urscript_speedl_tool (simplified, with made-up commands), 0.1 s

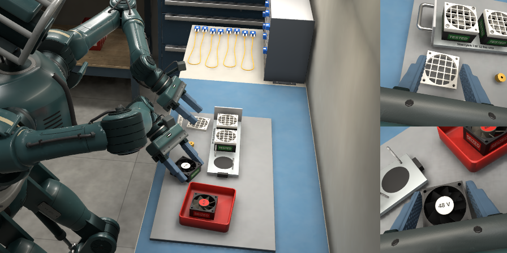R 22 891 1067, 66 60 -45, -56 0 -83, 68. L 36 872 1304, 75 64 -19, -24 0 -97, 53. Base. Camera 917, 1 58 82, 100 -2 0

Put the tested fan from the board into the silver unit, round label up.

right: speedl(in_tool([-0.001, 0.007, 0.007, 0.00, 0.00, 0.00]), a=5)
right: rq_move(97)
left: speedl(in_tool([0.000, 0.000, 0.000, 0.00, 0.00, 0.00]), a=5)
left: rq_move(96)
set_base([0.000, 0.000, 0.00])
